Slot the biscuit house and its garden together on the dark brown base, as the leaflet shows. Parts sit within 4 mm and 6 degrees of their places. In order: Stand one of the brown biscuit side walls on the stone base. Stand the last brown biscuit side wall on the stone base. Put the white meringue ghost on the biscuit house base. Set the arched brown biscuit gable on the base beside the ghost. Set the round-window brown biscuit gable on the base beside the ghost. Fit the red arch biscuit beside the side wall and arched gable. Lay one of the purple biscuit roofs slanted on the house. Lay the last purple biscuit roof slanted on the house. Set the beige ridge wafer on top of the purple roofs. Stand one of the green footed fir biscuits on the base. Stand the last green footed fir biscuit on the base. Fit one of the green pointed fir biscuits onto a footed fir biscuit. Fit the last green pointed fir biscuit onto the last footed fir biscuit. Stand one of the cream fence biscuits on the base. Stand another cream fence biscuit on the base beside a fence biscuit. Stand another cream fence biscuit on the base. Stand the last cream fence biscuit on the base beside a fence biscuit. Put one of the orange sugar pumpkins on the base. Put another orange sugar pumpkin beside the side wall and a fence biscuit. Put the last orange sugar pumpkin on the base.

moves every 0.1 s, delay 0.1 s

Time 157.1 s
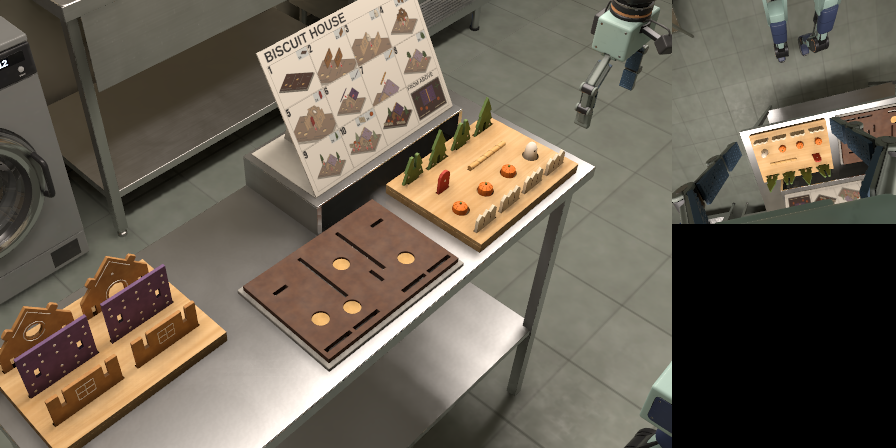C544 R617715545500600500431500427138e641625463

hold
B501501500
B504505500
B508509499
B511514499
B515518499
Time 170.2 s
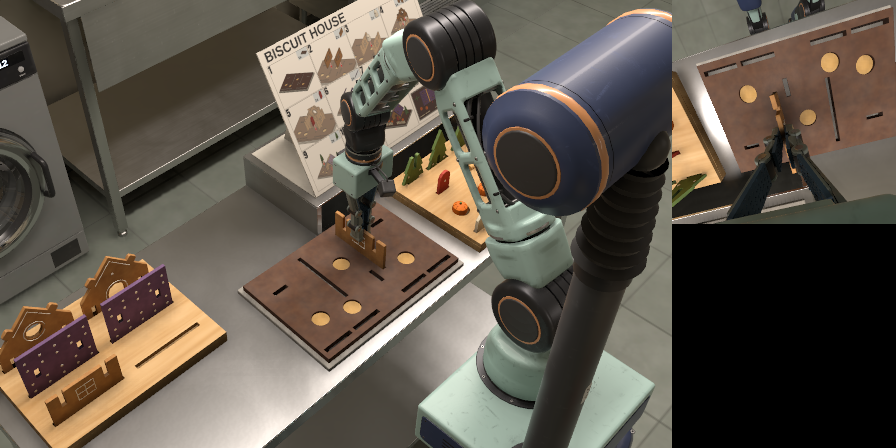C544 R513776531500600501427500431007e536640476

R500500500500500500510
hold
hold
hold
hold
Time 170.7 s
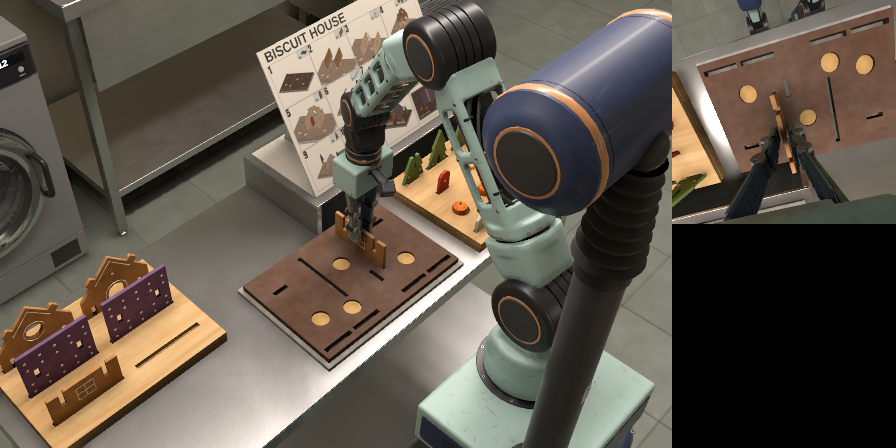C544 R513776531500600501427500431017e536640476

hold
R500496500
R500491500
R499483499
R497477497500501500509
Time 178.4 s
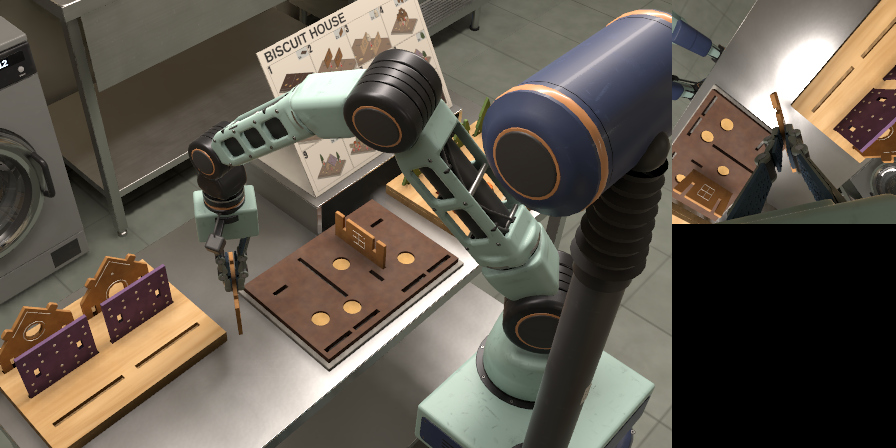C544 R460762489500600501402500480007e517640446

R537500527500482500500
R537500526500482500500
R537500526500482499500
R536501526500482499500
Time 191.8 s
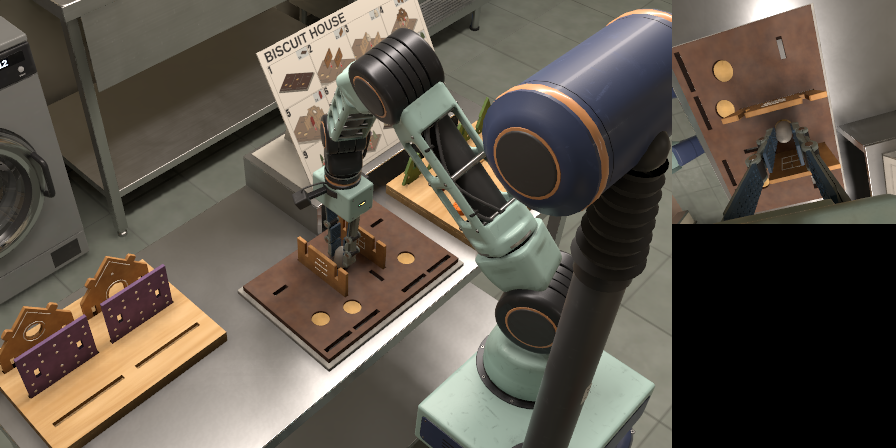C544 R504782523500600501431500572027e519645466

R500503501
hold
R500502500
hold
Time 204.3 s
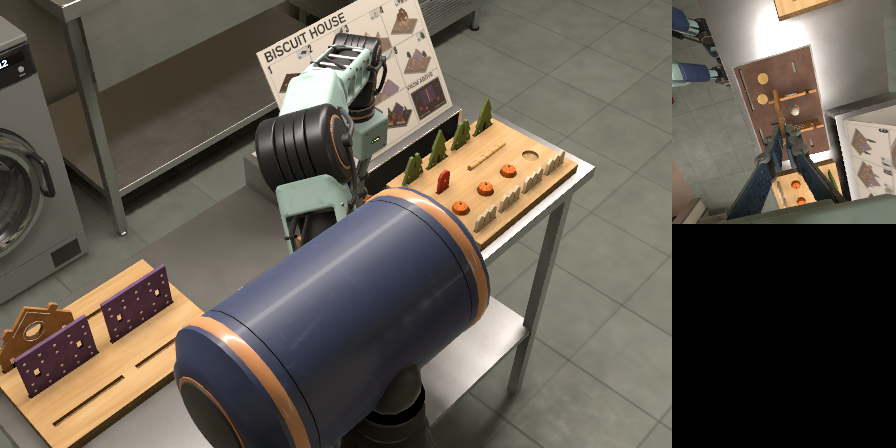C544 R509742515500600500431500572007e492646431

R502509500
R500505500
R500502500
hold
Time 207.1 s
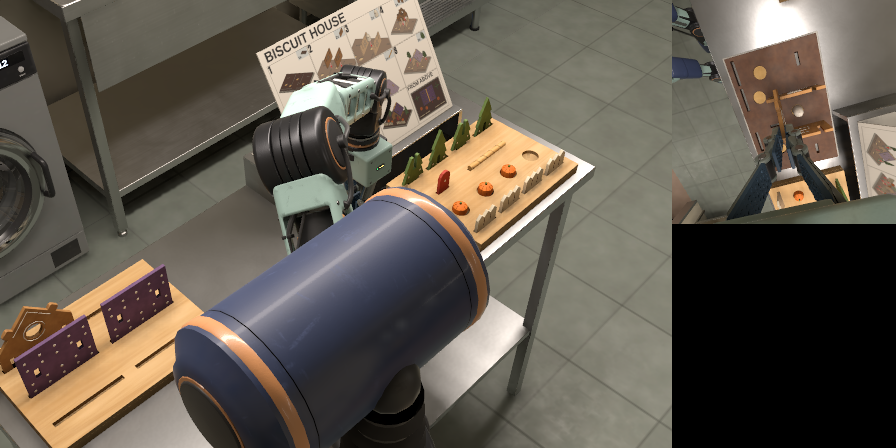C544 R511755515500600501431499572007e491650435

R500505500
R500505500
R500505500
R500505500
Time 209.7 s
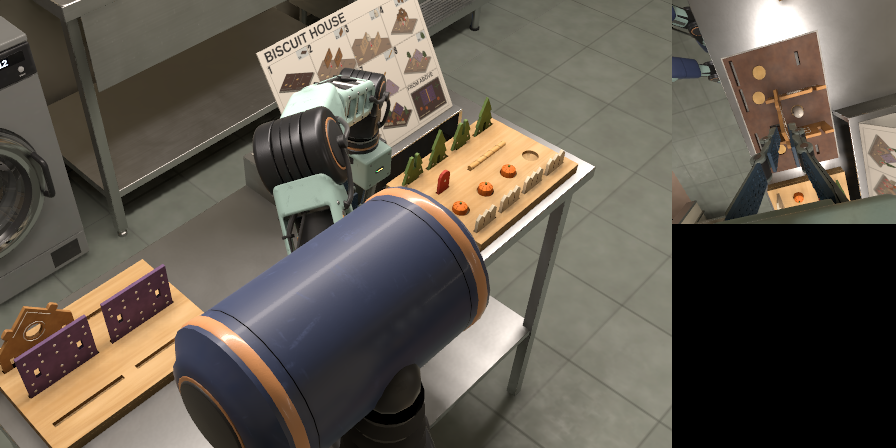C544 R510754515500600502431499572018e491650435

R462485487
R453492485
R450497485
R450499485
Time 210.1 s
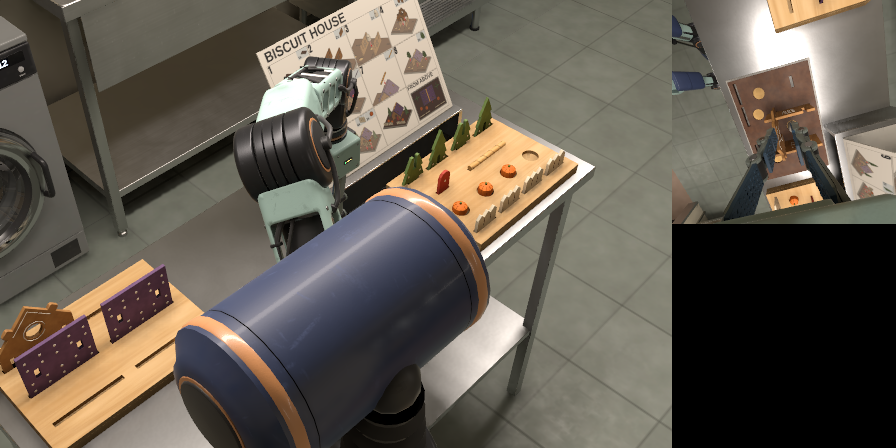C544 R495747510500600502431499572026e486645427

R449499484
R449499484
R449500484
R448500484
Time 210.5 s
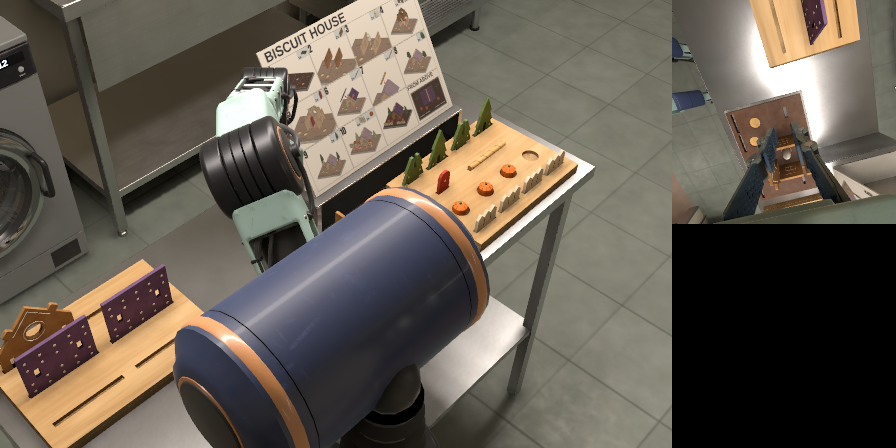C544 R473747503501600502431499572026e478644420

R449499484499499500500
R450499485
R450499485e480507489
R449499485
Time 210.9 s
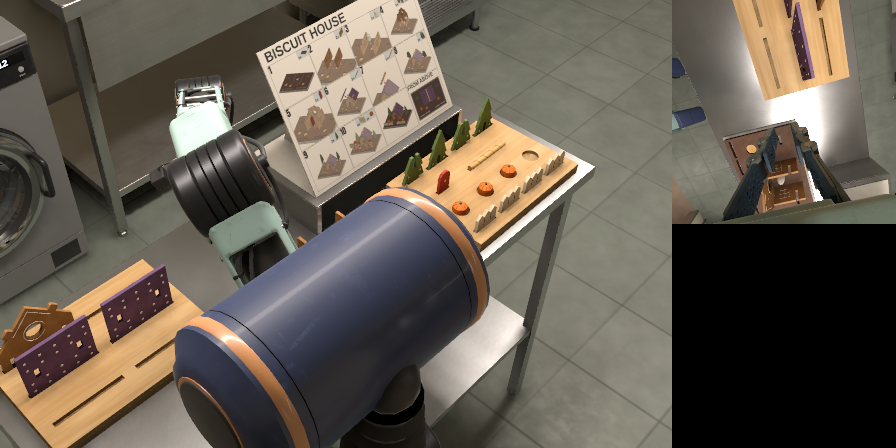C544 R450746496501600501430500572026e470645415

R450499484
R449499484
R449499484
R448499485
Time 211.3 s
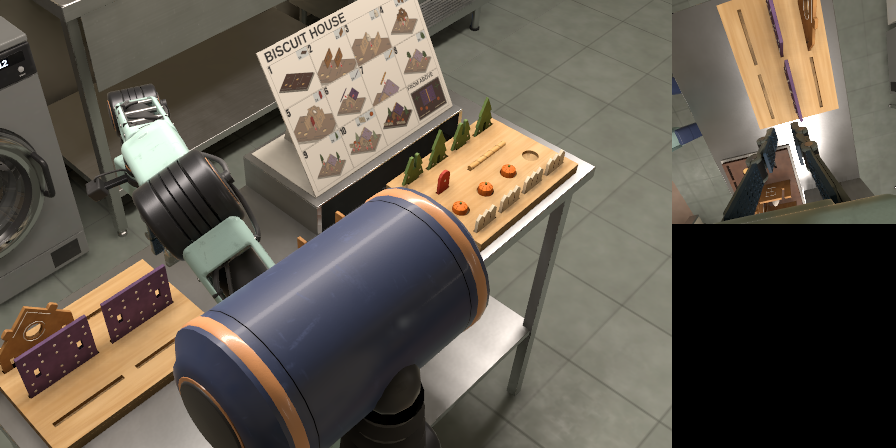C544 R428746489501600501430500572026e461649411

R449500485
R450500485
R449499485
R449499485
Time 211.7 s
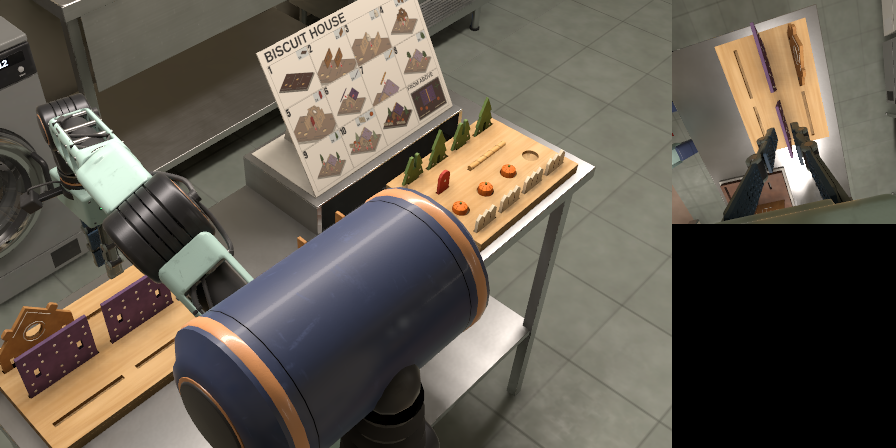C544 R405746482501600501430500572026e453656409

R449501485
R451504486
R457511488
R465517490
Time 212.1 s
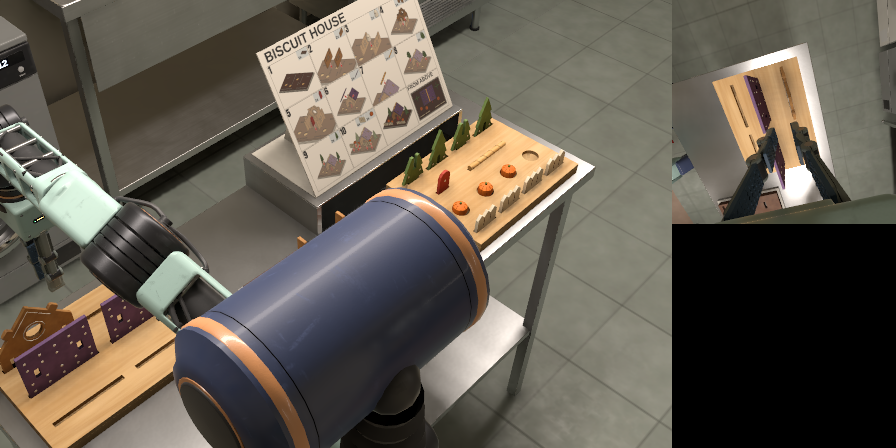C544 R383746475501600501430500571026e444669411

R479518495
R491515498
R498510500
R499504500
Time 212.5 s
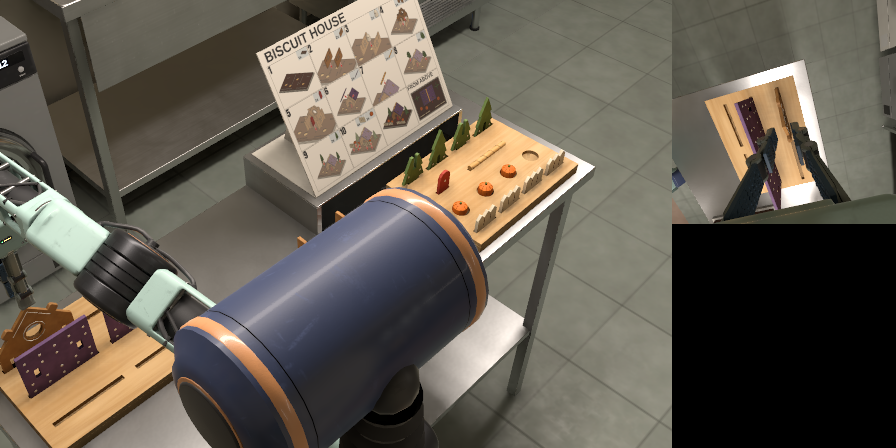C544 R373754471501600501430500571026e440680414

R500502500
hold
hold
R500500501
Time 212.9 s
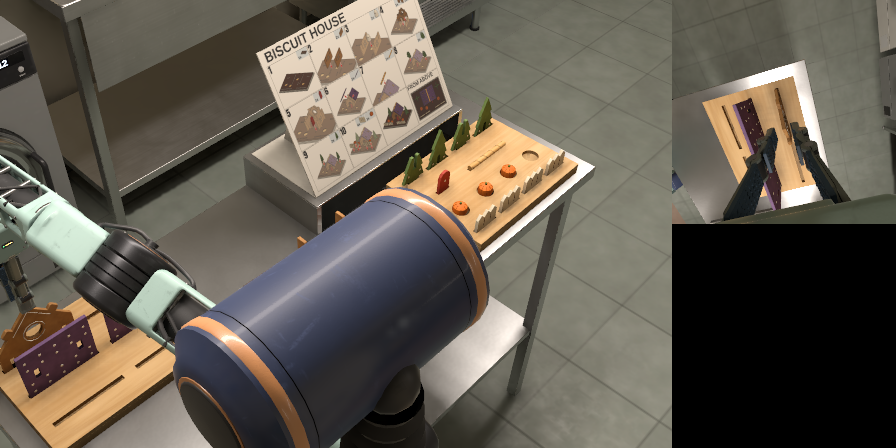C544 R373755471500600501430500571026e440680413

hold
hold
hold
R500507500500499500500
R500514501
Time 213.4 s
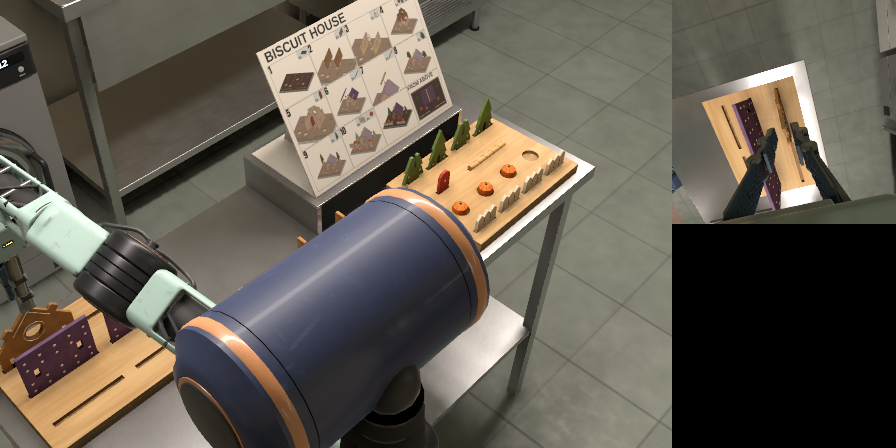C544 R373755472500600501430499571026e440680413

R500518501
R500518500
R500513499
R500507500
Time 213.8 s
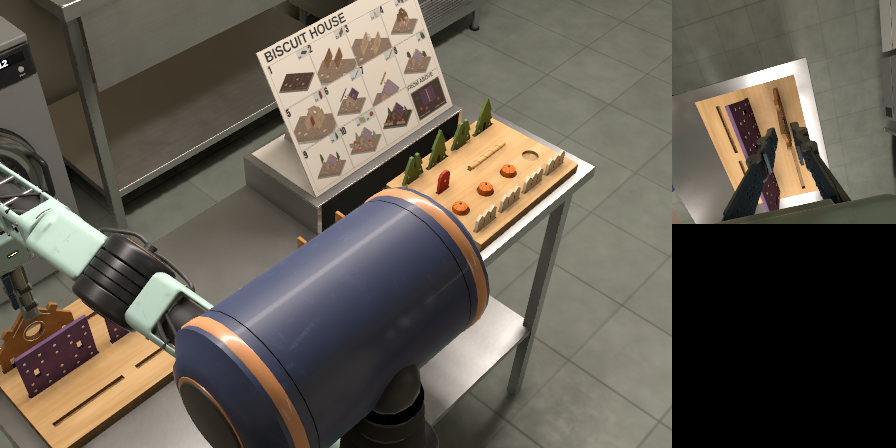C544 R373762472500600501429500571026e439682413

hold
hold
R500500500500500500482
hold
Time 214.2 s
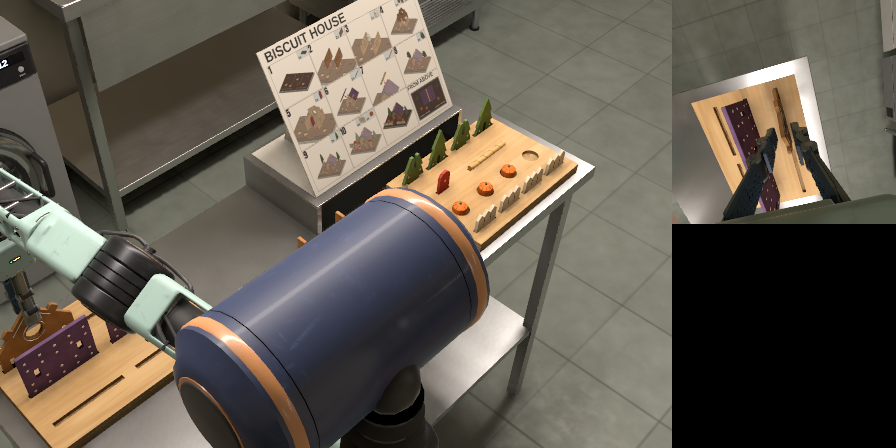C544 R373764472500600501429500571026e439682413

hold
hold
hold
hold
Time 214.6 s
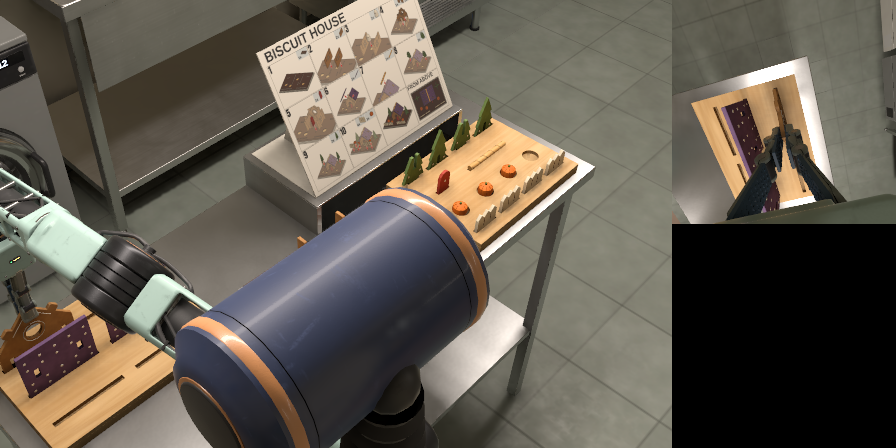C544 R373764472500600501429500571007e439682413

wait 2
R500495500
R500490500
R501481500
R502473501
R507462503
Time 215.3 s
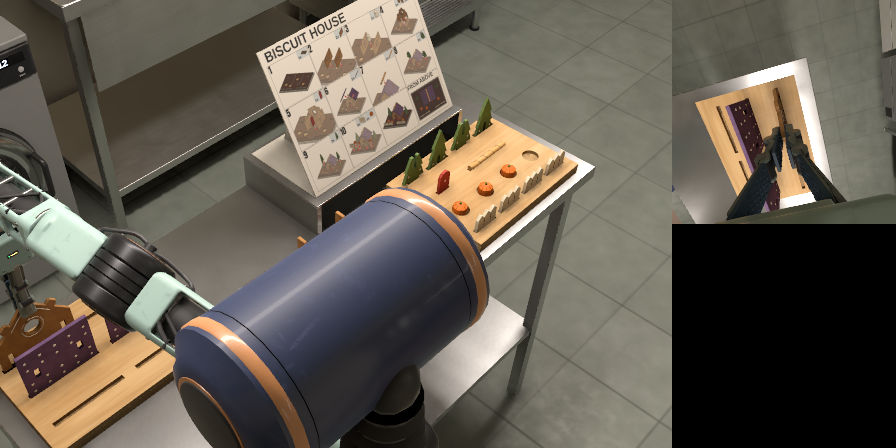C544 R373759472500600501429500571007e439681413

R514457506
R523458510
R531463514
R539470517
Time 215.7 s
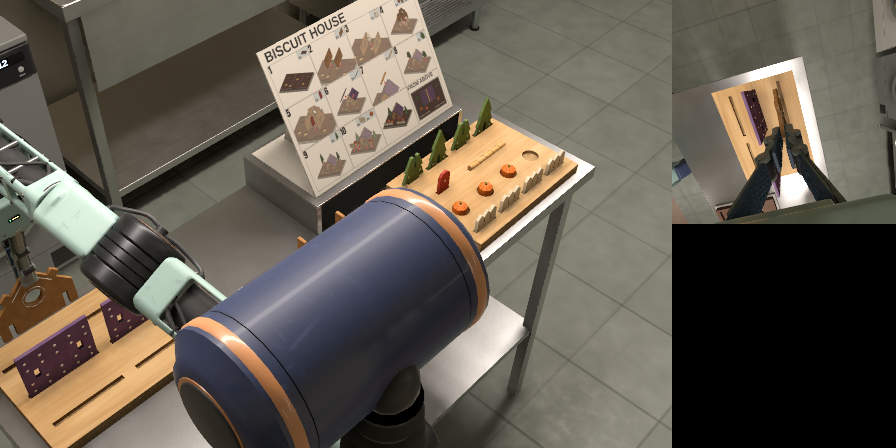C544 R379742475500600501429499571007e444672414

R543477519e516474497
R545484520e516477498
R546489521500500499500
R548493521
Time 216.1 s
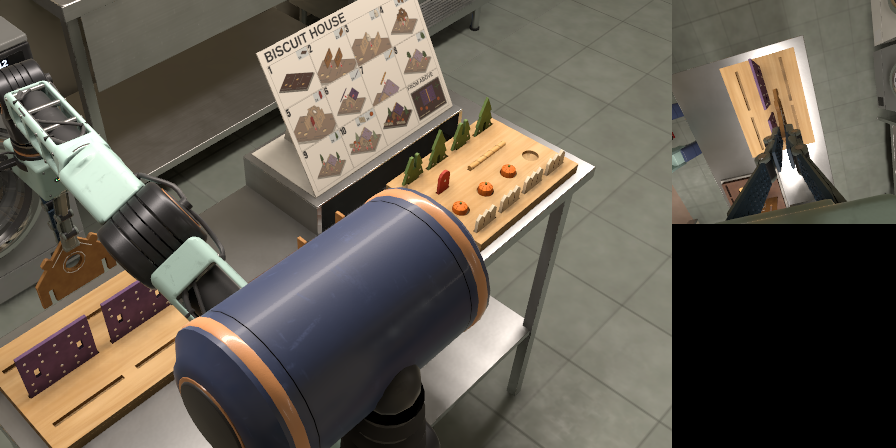C544 R395732482500600501429499571007e452660413

R548496521
R548498522
R547500522
R548502522500501499500
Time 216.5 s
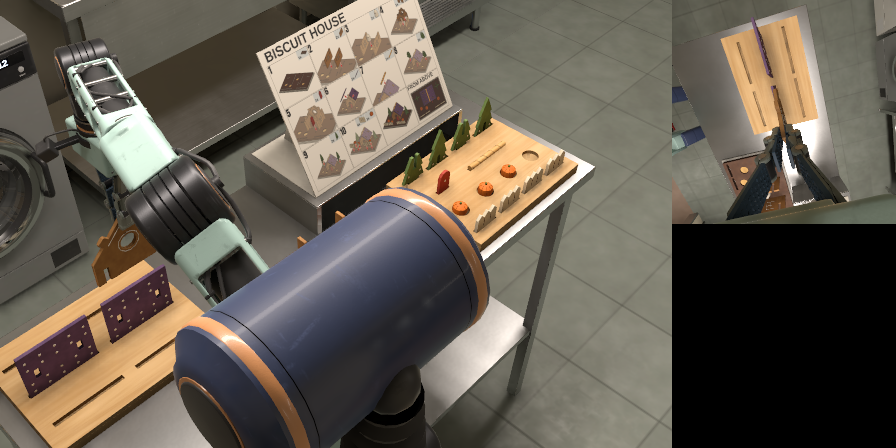C544 R418729493500600501429499571007e460652415

R548503521
R547504522
R548504522
R549505522
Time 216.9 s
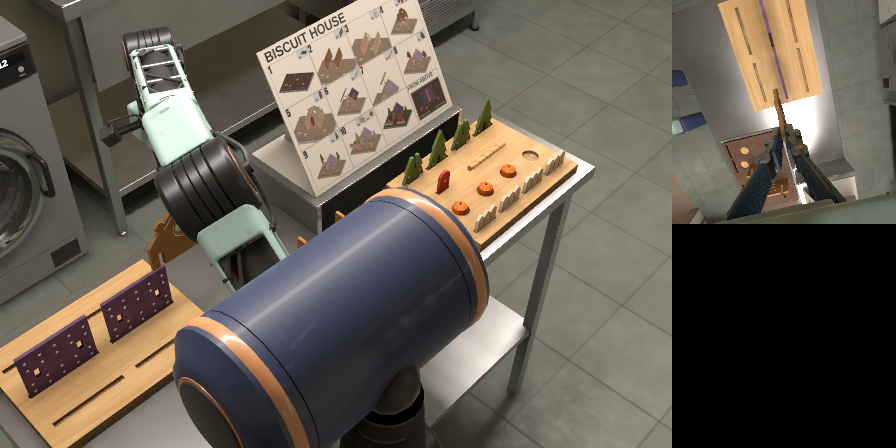C544 R439730503501600501430500571007e467650419

R548505522
R548505522
R547505522500501500500
R547504522
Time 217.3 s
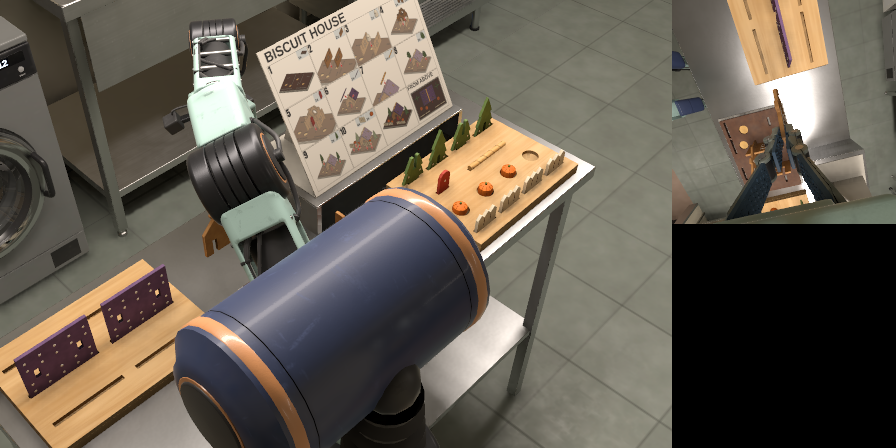C544 R460732513501600501430500571007e475650426

R547504522
R547506521
R546509521
R542514520
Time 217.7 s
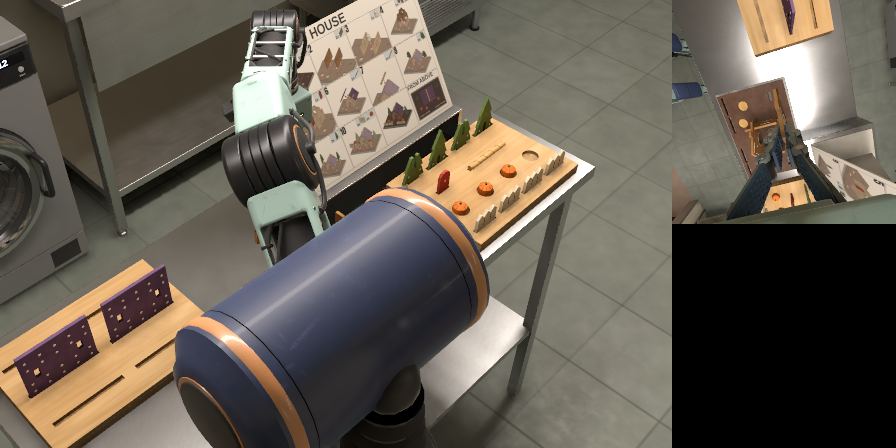C544 R481735522500600500431500572007e483653435

R535519517
R522520511
R510517505
R503511501
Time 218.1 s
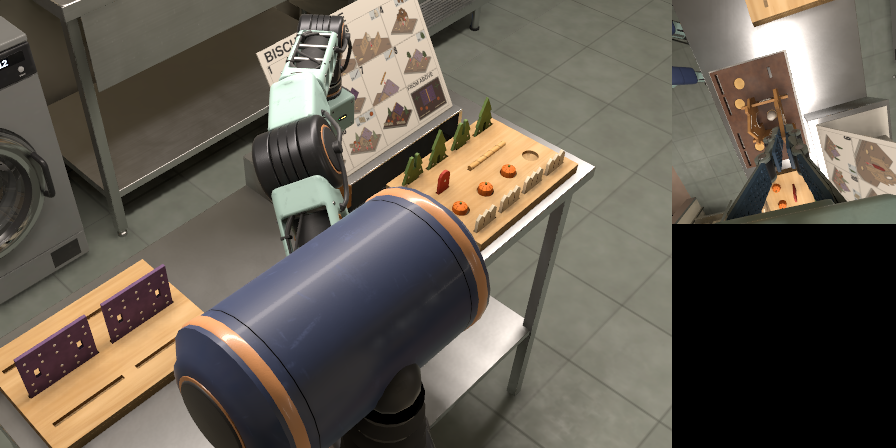C544 R496742530500600500431500572007e490659442

R501505500
R500502499
hold
hold
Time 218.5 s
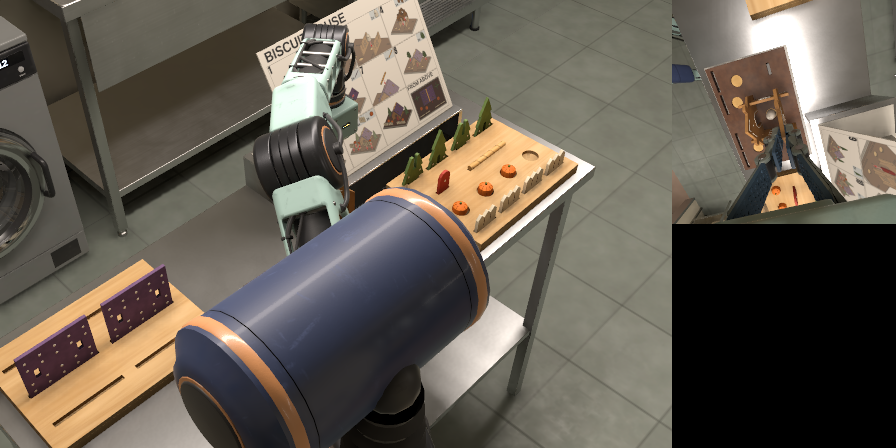C544 R497746530501600500431500572007e490660443

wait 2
R500501501
R500502501e496502499
R500503500501500500500
R500504500
